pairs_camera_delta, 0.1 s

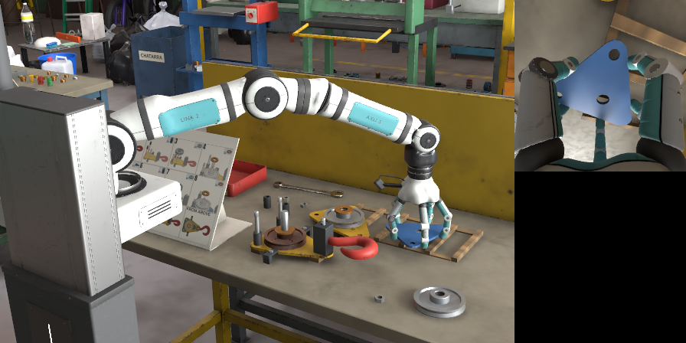R 402 149 1766, 3 93 36, 95 -14 27, 107, tips 0 -63 147, 64 -18 147, 36 49 147, -36 50 147, -65 -17 146. Base. Camera 833, -4 -93 -35

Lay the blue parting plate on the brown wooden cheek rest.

position x=+3 y=+17 z=+6 rotation rx=-0.3 ry=-0.1 rz=-0.4 grip=-15 thumb thumb_x=+0 thumb_y=+24 thumb_z=-3 index index_x=-15 index_y=-1 index_z=+0 middle middle_x=-10 middle_y=-12 middle_z=-1 ring ring_x=+10 ring_y=-12 ring_z=-1 little little_x=+12 little_y=+0 little_z=+0 | base forward=+0 left=+0 turn_left=+0.0
